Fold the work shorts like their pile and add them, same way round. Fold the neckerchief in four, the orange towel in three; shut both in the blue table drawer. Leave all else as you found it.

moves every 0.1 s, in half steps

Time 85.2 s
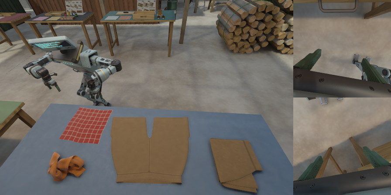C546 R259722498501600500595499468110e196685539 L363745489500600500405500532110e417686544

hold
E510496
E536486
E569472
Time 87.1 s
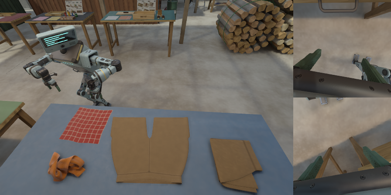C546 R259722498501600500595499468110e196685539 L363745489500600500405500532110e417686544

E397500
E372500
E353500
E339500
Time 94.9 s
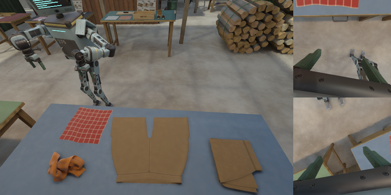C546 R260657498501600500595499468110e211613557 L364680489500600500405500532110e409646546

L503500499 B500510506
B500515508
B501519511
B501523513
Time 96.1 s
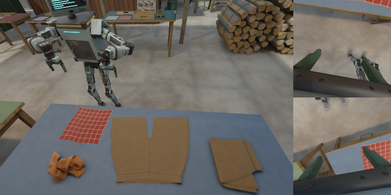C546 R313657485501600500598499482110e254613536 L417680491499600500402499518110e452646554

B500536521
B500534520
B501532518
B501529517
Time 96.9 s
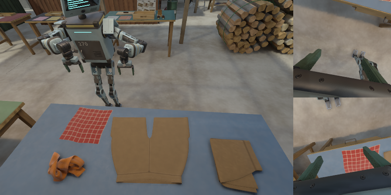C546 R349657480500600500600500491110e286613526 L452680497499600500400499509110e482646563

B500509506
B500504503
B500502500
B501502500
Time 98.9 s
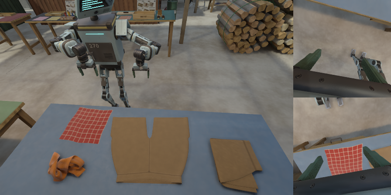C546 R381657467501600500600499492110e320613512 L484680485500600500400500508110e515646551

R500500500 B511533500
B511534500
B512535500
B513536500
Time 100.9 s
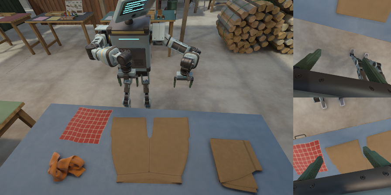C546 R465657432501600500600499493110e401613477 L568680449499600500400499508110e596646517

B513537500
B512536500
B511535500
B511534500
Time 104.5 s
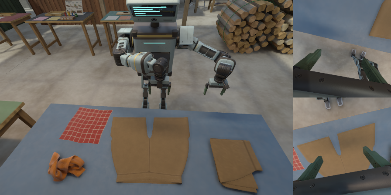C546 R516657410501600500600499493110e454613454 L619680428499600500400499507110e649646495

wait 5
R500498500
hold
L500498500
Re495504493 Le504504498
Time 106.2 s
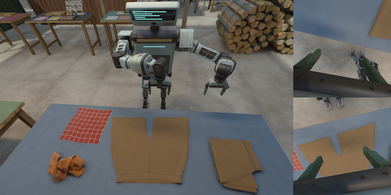C546 R516657410501600500600499493110e452615451 L619679428500600499400500507110e650648494

Re497514488 L500504502e503514494
Re497508490 Le503510496
Re497510490 Le503510496
Re497512490 Le503512494
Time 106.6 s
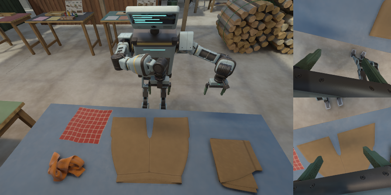C546 R516657410501600500600499493110e451618448 L619680428499600500400499508110e651651492

R500498500e499512490 Le503514494
Re499512490 Le503514494
Re499512492 Le503516494
Re499514492 Le501518492
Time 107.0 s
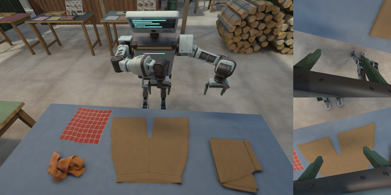C546 R516657410501600500600499493110e451621446 L619680428499600500400499508110e652654491

Re499514492 L502500500e501518492
Re501514492 Le503518492
Re501514494 Le503514492
Re501514494 Le503508494
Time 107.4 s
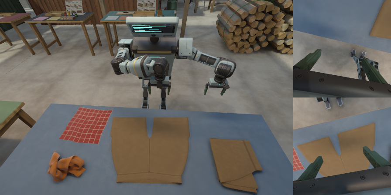C546 R516657410501600500600499493110e451624445 L619680428499600500400499508110e652658489

Re501512496 Le505504495
R500502500e503514494 Le505504495
Re503514496 Le505504495
Re503512496 Le504502498
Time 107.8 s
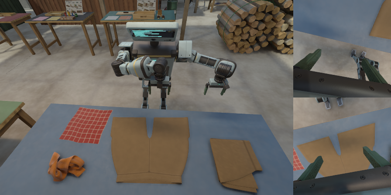C546 R516657410501600500600499493110e451627444 L619680428499600500400499508110e653658488

Re504512498 Le504502498
Re504512498 L502500500e504500498
Re504516498 Le504504498
Re504510498 Le504500498
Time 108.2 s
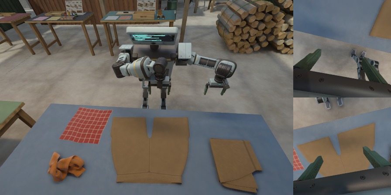C546 R516657410501600500600499493110e452630443 L619680428499600500400499508110e654659487

Re504512498 L500500500500500498500e504502498
R500500500e504512499 Le502500498
Re504512499 Le502500498
hold
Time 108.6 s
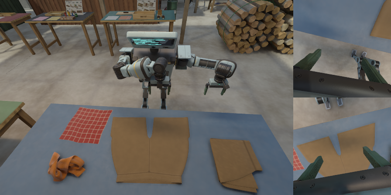C546 R516657410501600500600499493110e453632443 L619680428500600500400500507110e654659487

Re506510499 Le500502500
Re506512499 L500500500e500500500
Re506512499 Le500502498
Re506508501 Le500500500
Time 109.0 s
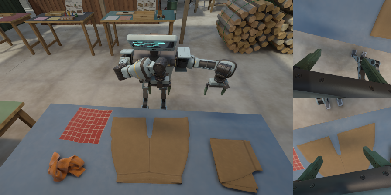C546 R516657410501600500600499493110e454634443 L619680428499600500400499508110e654659486

hold
Re504508501 Le500500500
R500500498 L500500500500500498500
Re504510501 Le500502500
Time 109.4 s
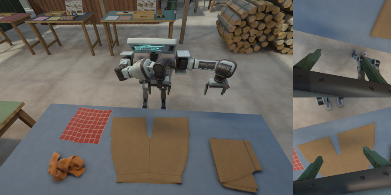C546 R516657410501600500600499493110e455636443 L619680428499600500400499507110e654659486

L500498500
Re504504501 Le500500500
hold
Re502504502 Le500502500
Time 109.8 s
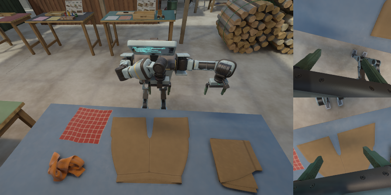C546 R516657410501600500600499493110e456637443 L619680428499600500400500508110e654659486

hold
Re502502502 L502502502e500500500
Re502500504 Le500498502
hold
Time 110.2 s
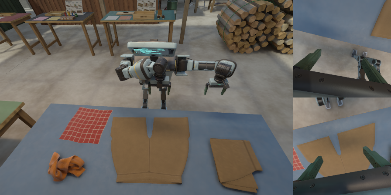C546 R516657410501600500600499493110e456637444 L619680428499600500400499508110e654659487

hold
R500502500e502500502 Le500500498
hold
hold
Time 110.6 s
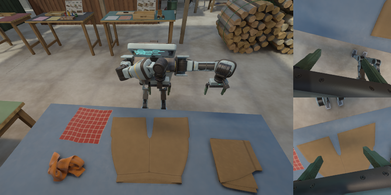C546 R516658410501600500600499493110e456637444 L619680428499600500400499508110e654659487

hold
R500500500
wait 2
L500500500 E500503
E503521
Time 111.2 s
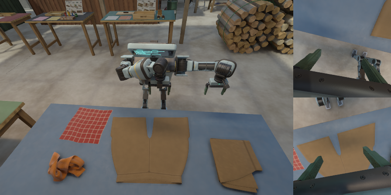C546 R516657410501600500600499493110e456637444 L619680428499600500400499508110e654659487

E507548
E510572
E511577
E508558
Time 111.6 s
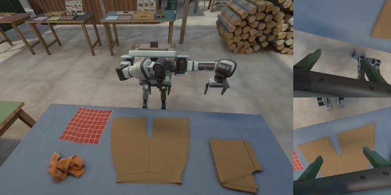C546 R516657410501600500600499493110e456637444 L619680428499600500400499508110e654659487

hold
hold
hold
hold
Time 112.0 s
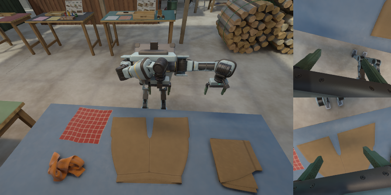C546 R516657410501600500600499493110e456637444 L619680428499600500400499508110e654659487

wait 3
B500499501
B501497503
B502493505
B504489508
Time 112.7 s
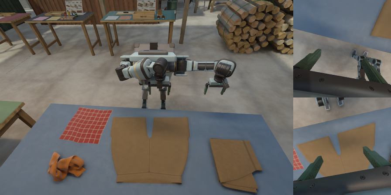C546 R516657410501600500600499494110e456637443 L618680429499600500400499507110e653659488

B505486511
B506483513
B506480515
B507477518
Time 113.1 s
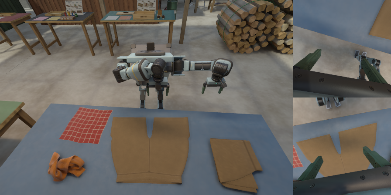C546 R513657408501600500600499499110e452637439 L615680431499600500400499502110e647659491

B508475520
B509472522
B510470524
B511468525
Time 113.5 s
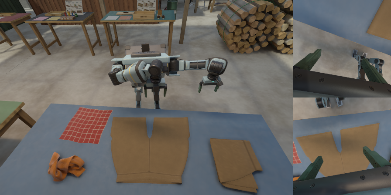C546 R509657405501600500600499506110e446637432 L609680435499600499400499496110e638659497

B512466526
B512464528
B512463529
B512463529
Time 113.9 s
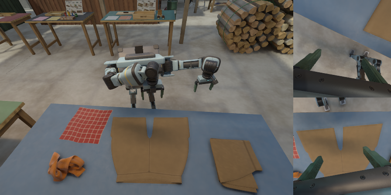C546 R504657400501600500599499514110e439637423 L601680439499600499401499487110e625659503

B513462530
B513462531
B513461530
B513462530
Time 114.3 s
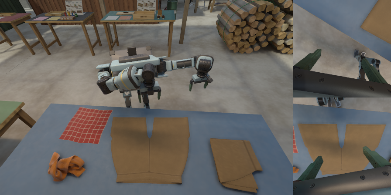C546 R499657395501600500597499523110e433637412 L592680443499600499402499478110e610659509

B513462530
B513463529
B512464528
B511465527
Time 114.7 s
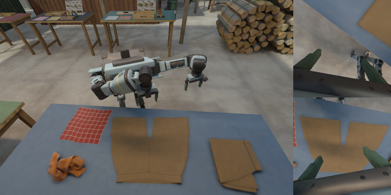C546 R495657390501600501595499532110e428637400 L584680445499600499405499469110e596659513

B511467526
B511469524
B510471523
B509474521
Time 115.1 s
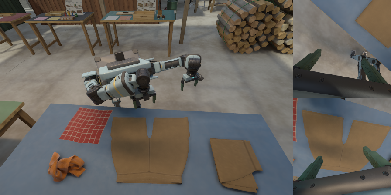C546 R492657385501600501592499538110e424637390 L576680447499600499407499463110e583659515

B507476519
B506479516
B506482514
B505485512
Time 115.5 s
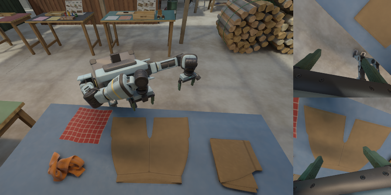C546 R490657382501600501590499543110e422637384 L571680448499600499409499458110e574659516

B504488510
B503491507
B502494504
hold
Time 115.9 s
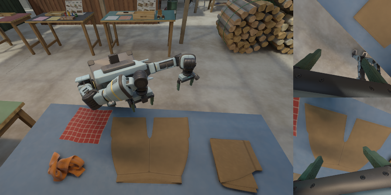C546 R490657381501600501590499545110e421637380 L569680448499600499410499456110e570659517

hold
hold
hold
hold
E500498
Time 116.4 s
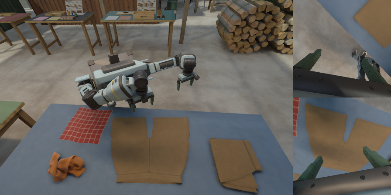C546 R490657381501600501590499544110e421637380 L570680448499600499410499457110e570659517

E495482
E487457
E479435
E478432
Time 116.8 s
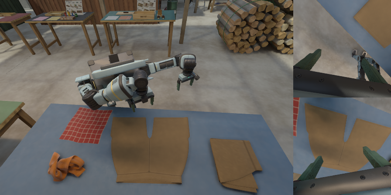C546 R490657381501600501590499544110e421637380 L570680448499600499410499457110e570659517

E484450
hold
hold
hold
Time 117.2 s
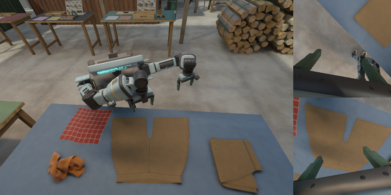C546 R490657381501600501590499544110e421637380 L570680448499600499410499457110e570659517

hold
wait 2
R494500498500510500500e488492498 L490500492
R487500495500520500496e478480496 L478500483500502500496
R477502492500532500500e469474493 L465500474
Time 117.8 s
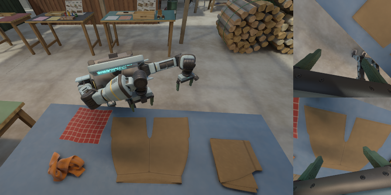C546 R489657381501600501592499540110e419635380 L568680447499600499410499457110e571659515

R473502488500540500497e460472492 L456502469500502500497e505492468
R473504488500544500500e463480491 L452502467500502500500
R473504486500544500497 L452502467500504500497
R473506486500544500500 L450502467
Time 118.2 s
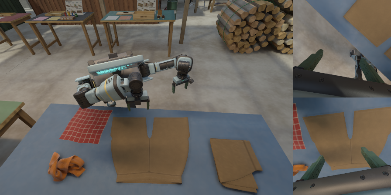C546 R483658378500600500599500511100e411631378 L559681440500600500409499458100e571656508

R474504484500544500500 L450502469500502500500
R474506484500544500500 L450502469500502500500
R475508482500544500495 L449504471500504500495
R477508481499544502500 L449504471e496478464
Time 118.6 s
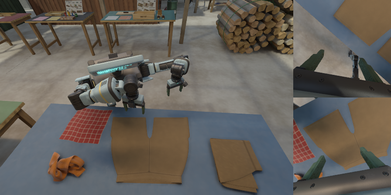C546 R477660374501600500596500473095e405631375 L546681433500600500408500461095e571653499

R478508479499544502497 L448504472500502500497
R480508480498544499500 L448504474500504500500
R480510478498544499497 L446506472500504500497
R483510477500544500500e480494497 L446504472
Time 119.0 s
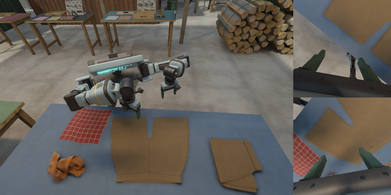C546 R472661370500600500582500443089e400631373 L535682426500600500407500463089e570649490

R484510475500544500497 L446506474498504499497
R484508473500544500500 L445508475498506499500
R485510471500544500500 L443512475500506500500e487484455
R484514468500544500500 L441518476500506500500e485484454
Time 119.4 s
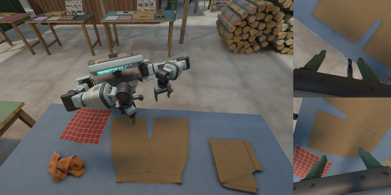C546 R469664364500600500558500419086e396631372 L522684421500600500406500466086e567645480

R484516468498544499495 L441522476500506500495e481488448
R484516468498544499500 L441526476499506502500e479492447
R485516467500544500497 L439528475499508502497
R485518467500544500500 L438528477500508500500
